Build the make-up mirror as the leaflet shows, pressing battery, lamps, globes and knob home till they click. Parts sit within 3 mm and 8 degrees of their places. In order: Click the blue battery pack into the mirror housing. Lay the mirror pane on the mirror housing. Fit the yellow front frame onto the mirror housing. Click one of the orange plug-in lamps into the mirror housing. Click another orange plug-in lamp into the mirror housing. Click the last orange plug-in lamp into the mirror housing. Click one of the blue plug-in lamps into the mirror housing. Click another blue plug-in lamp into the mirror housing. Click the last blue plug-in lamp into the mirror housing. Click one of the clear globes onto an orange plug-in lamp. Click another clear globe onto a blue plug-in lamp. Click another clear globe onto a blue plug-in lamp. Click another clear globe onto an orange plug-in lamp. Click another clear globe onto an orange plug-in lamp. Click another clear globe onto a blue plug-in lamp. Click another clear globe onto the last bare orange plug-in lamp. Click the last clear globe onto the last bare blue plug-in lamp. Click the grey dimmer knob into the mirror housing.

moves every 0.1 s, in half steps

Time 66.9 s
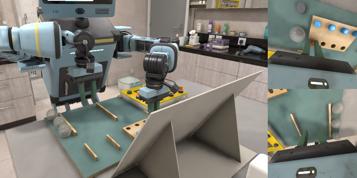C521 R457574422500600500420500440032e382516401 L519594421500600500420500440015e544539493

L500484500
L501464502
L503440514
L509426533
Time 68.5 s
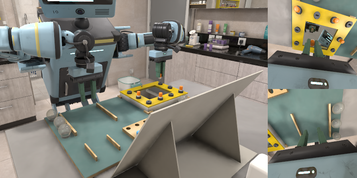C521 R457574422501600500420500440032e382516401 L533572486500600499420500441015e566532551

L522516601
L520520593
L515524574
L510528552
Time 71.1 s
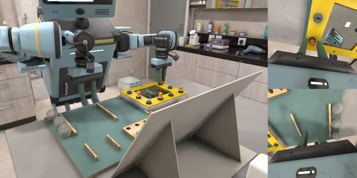C521 R457574422500600500420500440032e382516401 L537586506500600500420500441032e561539579

hold
L500482500
L500464496
L494446474
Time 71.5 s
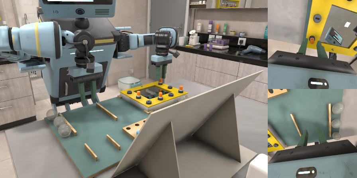C521 R457574422500600500420500440032e382516401 L537581505500600500420500440032e561538578

L489438451
Re500500500 L483448425e522470405
L478468408
L476482398
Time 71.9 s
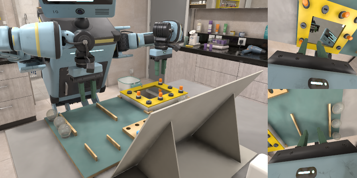C521 R457574422500600500420500440032e382516401 L533572488500600500420500441032e565533559

L475492396
L475498396
L475502396e485488394
L474504394e478486397
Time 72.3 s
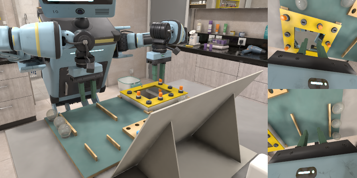C521 R457574422500600500420500440032e382516401 L528571465500600500420500441032e564530534

L474506394
L475510396
L478512397
L478514397
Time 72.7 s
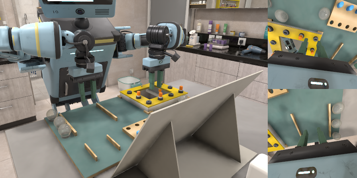C521 R457574422500600500420500440032e382516401 L522573443500600501420500441032e557529513

L477516395
L477518395
L478520397e437504420
Re500498500 L478524397e429504421
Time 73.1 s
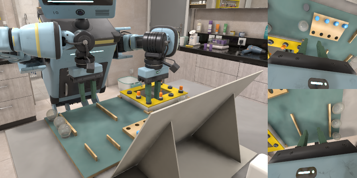C521 R457575422500600500420500440032e382517401 L517577420500600501420500440032e544530494

L478524399e420510425
L480526407e417512432
L484534418e412518437
L488534434e420516451
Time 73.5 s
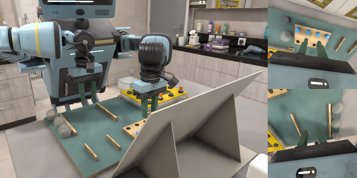C521 R457574422500600500420500440032e382517401 L512582401499600501420500440032e525533478

R500500500 L491550456
L497554477
L503548490
L503532497
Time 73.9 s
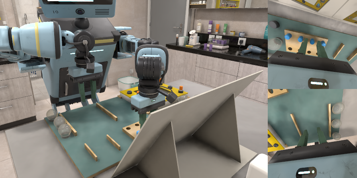C521 R457574422500600500420500440032e382516401 L511593397500600500420500440032e516538473

L503518501
hold
hold
hold
L499500498500500500475
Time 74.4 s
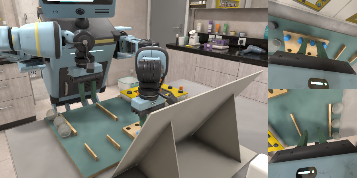C521 R457574422500600500420500440032e382516401 L512594397500600500420500441032e517540474

hold
hold
hold
hold
hold
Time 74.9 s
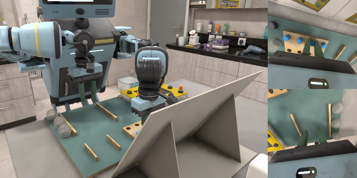C521 R457574422500600500420500440032e382516401 L512594397500600500420500441015e517540474

L500486500
L501468502
L502446514
L504436531
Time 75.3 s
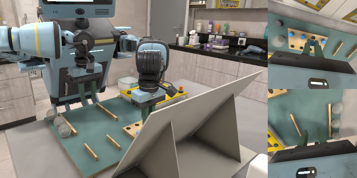C521 R457574422500600500420500440032e382516401 L512586399500600500420500441015e519536475

L506444552e569468541
L507460571e579470552
L509472587
L510476593
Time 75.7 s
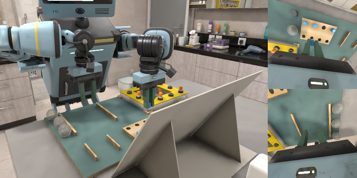C521 R457574422501600500420500440032e382516401 L513577415500600499420500441015e535530486

L510488599
L510490599
L510496595
L509502591
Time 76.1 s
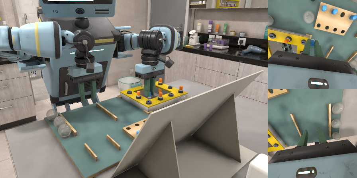C521 R457574422501600500420500440032e382516401 L516576435500600499420500441015e550530501

L507510575e539504558
L505518554e527502545
L504522531
L501524513
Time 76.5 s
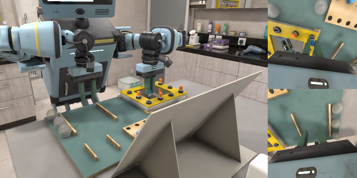C521 R457574422501600500420500440032e382516401 L517579446500600500420500441015e556531511

L500526504
L500512500
hold
hold
L500508500
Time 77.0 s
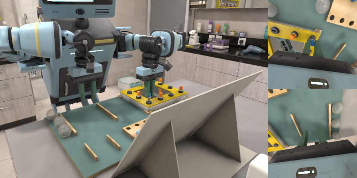C521 R457574422500600500420500440032e382516401 L517582446500600500420500441015e556533511

L500514500
L498518501
L500518500
L500518500
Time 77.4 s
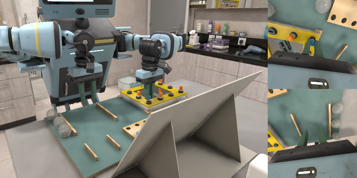C521 R457574422500600500420500440032e382516401 L517585446500600500420500441015e556535511

L500516500
hold
hold
L500510500
hold
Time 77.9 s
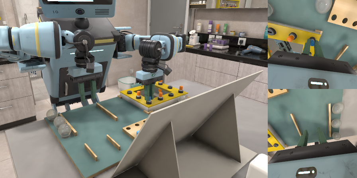C521 R457574422500600500420500440032e382516401 L516586446500600500420500440015e557536511

L500510500500500500517
L500506500
L502496499
L502490499
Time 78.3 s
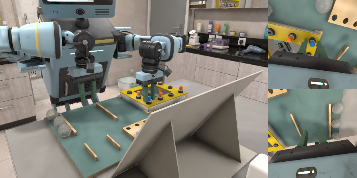C521 R457574422500600500420500440032e382516401 L517587446500600500420500441032e557536511

hold
hold
hold
L500484500
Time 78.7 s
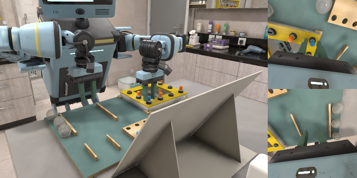C521 R457574422500600500420500440032e382516401 L517586446500600500420500440032e557536511

L501466493
L502452469
L504450440
L504468414
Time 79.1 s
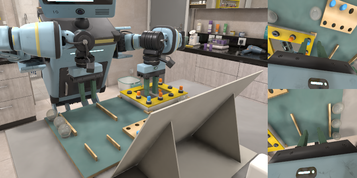C521 R457574422500600500420500440032e382516401 L517576437500600500420500441032e553532506

L507492400e447488427
L507512396
L508524397
L507538405
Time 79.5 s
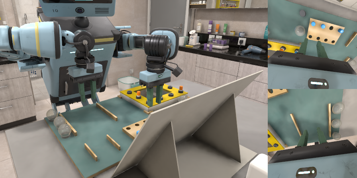C521 R457574422500600500420500440032e382516401 L519579415499600500420500440032e541531490

L505540412
L504548436
L502556462
L504552483
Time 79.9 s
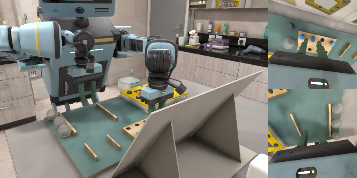C521 R457574422500600500420500440032e382516401 L519589403499600500420500441032e528537480

L502542495
L502526499
L500514500
hold
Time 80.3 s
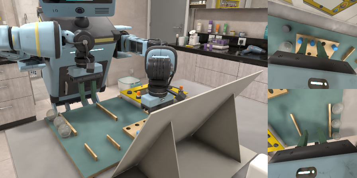C521 R457574422500600500420500440032e382516401 L520594403500600500420500440032e527540479

hold
hold
L500500500501500502475
hold
hold
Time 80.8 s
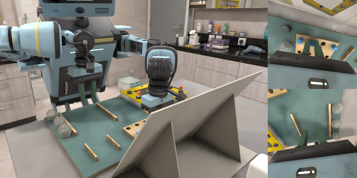C521 R457574422500600500420500440032e382516401 L520594403499600500420499440015e527540479

hold
hold
hold
L500482500
L503462503
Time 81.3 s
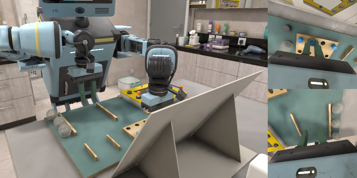C521 R457574422500600500420500440032e382516401 L520592403499600500420499441015e527540479

L508440519
L517432541
L529440566
L535456587e582478575
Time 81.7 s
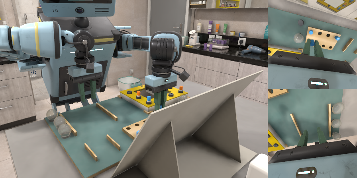C521 R457574422501600500420500440032e382516401 L524579413500600499420499441015e536534486

L538470599
L539478601
L539484601
L541490602
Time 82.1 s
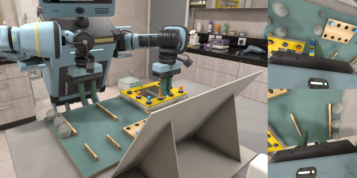C521 R457574422501600500420500440032e382516401 L532574435500600499420499441015e553532505

L542494604e551498598
L539500603
L539506601
L536516595
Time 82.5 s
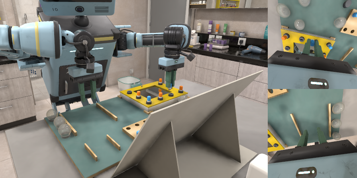C521 R457574422500600500420500440032e382515401 L541574457500600499420499441015e562533527

L530518574
L522524554
L511528528
L504528509
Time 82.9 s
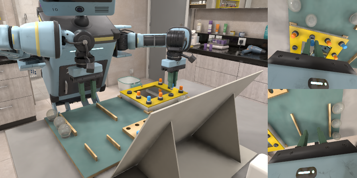C521 R457574422500600500420500440032e382515401 L545580466499600500420499441015e565536539

L501522502
hold
L500502500
hold
hold
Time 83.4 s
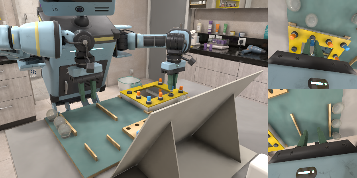C521 R457574422500600500420500440032e382515401 L545582467499600500420499441015e565537540

Re500508500 L500508500e501514497
L498514501
L498516501
L499514498
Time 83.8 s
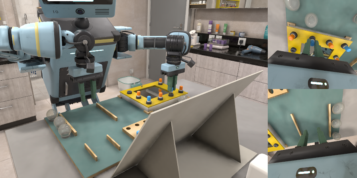C521 R457574422501600500420500440032e382516401 L545584467500600500420499441015e566540540

L500520500
L500518500
hold
hold
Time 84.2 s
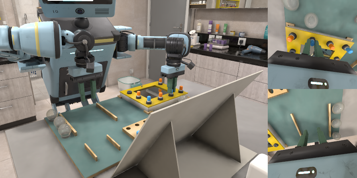C521 R457574422501600500420500440032e382516401 L545586467499600500420499440015e566541540

hold
L500506500500500500517
L502502499
L502498499
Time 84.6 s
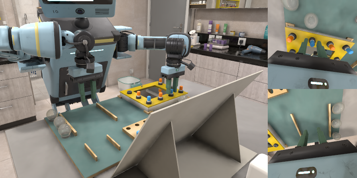C521 R457574422500600500420500440032e382516401 L545587466499600500420499441032e566541540

hold
hold
hold
L502484499
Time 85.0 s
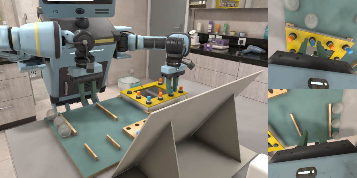C521 R457574422500600500420500440032e382516401 L545586467499600500420499440032e566541540

L500468496
L493452477
L486448456
L478460429
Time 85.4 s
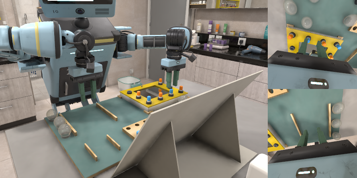C521 R457574422500600500420500440032e382516401 L543576460499600500420499440032e565537534

L473480412e475480413
L472496404
L472504404
L470514404
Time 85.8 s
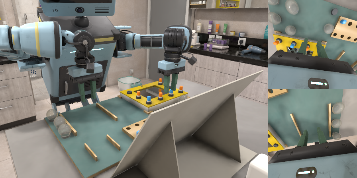C521 R457574422500600500420500440032e382515401 L537575439499600500420499441032e558534514

L472516404
L472522404
L472526405
L474534409
